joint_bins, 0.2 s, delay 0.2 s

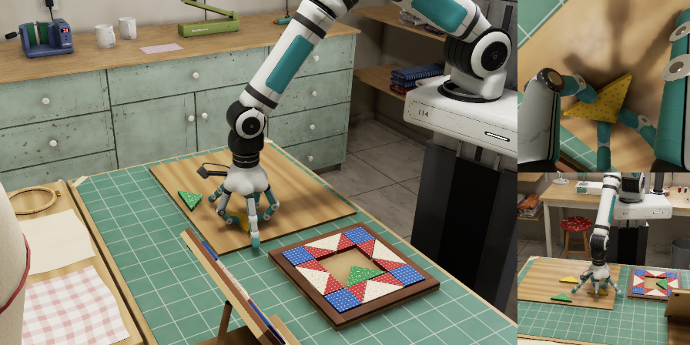R joints 25 49 95 0 36 169, 572 -234 18, 0 0 -100, -97 24 0, 38, tips 0 -27 133, 109 -36 133, 16 21 133, -16 22 132, -108 -35 133. Torso joints 767. Base. Camera 1314 585 727, -61 -64 -47, -73 69 1

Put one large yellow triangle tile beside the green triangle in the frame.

122 115 140 128 130 89 37 128 128 128 128 128 128 128 128 128 128 128 128 128 128 128 128 128 128 128
